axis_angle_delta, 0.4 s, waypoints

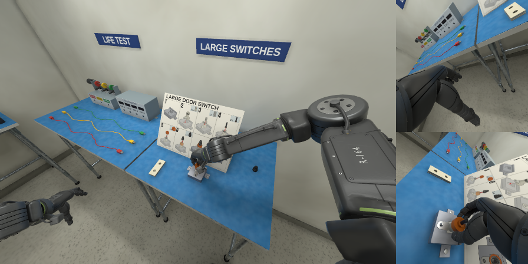R 500 -88 57, -2 -2 -100, 87 49 -2, 31, tips 12 18 104, 20 61 105, 5 61 105, -8 34 48, -18 35 44. L 416 385 36, 0 0 -100, -100 0 0, 81, tips 13 10 103, 18 -89 104, 3 -90 105, -11 -90 102, -24 -88 86. Base. Head -10 40. Camera 151 -28 565, 75 -13 -65, -17 -99 -1

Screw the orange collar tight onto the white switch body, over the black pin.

right position: 0.3 0.1 0.1; rotation: 0.04 0.00 1.00 35.2; gripper: 3.2; thumb: 0.0 0.0 0.0; index: 0.0 0.0 0.0; middle: 0.0 0.1 0.0; ring: 0.0 -0.1 0.5; little: 0.0 -0.2 0.4
left position: 0.0 0.1 0.0
base: 0.0 0.0 0.0
head: -0.1 0.0
